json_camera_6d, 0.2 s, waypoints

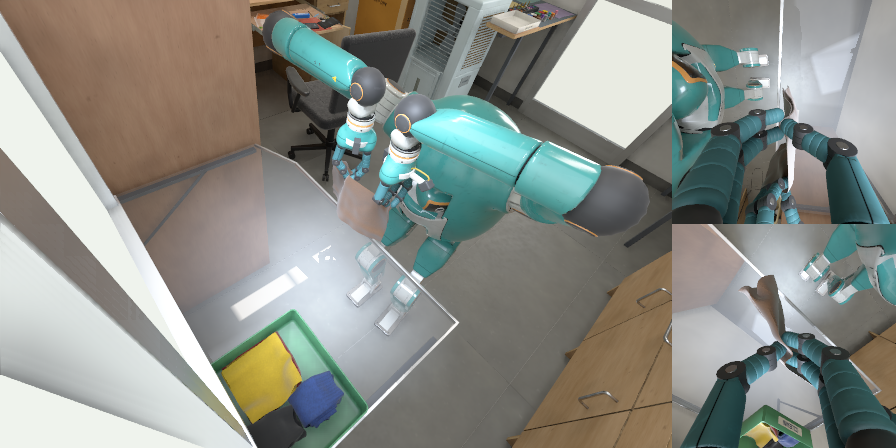R 33 -127 818, -13 61 78, 99 14 5, 0, tips 0 -6 146, 12 6 148, -12 4 147. L 122 -52 750, -7 58 81, -77 49 -41, 0, tips 0 5 142, 12 -8 145, -12 -7 145. Base. Camera 1574, 12 -61 -78
{"right": {"position": [0.033, -0.127, 0.818], "rotation": [0.083, -0.777, 0.625, 0.989, 0.143, 0.046], "gripper": 0.000, "thumb": [0.000, -0.006, 0.146], "index": [0.012, 0.006, 0.148], "middle": [-0.012, 0.004, 0.147]}, "left": {"position": [0.122, -0.052, 0.750], "rotation": [0.634, 0.653, -0.414, -0.771, 0.487, -0.411], "gripper": 0.000, "thumb": [0.000, 0.005, 0.142], "index": [0.012, -0.008, 0.145], "middle": [-0.012, -0.007, 0.145]}, "base": [0.000, 0.000, 0.000]}

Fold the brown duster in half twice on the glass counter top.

{"right": {"position": [0.032, -0.128, 0.818], "rotation": [0.085, -0.778, 0.622, 0.989, 0.144, 0.045], "gripper": 0.000, "thumb": [0.000, 0.019, 0.131], "index": [0.012, -0.015, 0.137], "middle": [-0.012, -0.015, 0.136]}, "left": {"position": [0.122, -0.051, 0.750], "rotation": [0.634, 0.651, -0.417, -0.770, 0.489, -0.409], "gripper": 0.000, "thumb": [0.000, -0.009, 0.134], "index": [0.012, 0.007, 0.138], "middle": [-0.012, 0.006, 0.139]}, "base": [0.000, 0.000, 0.000]}
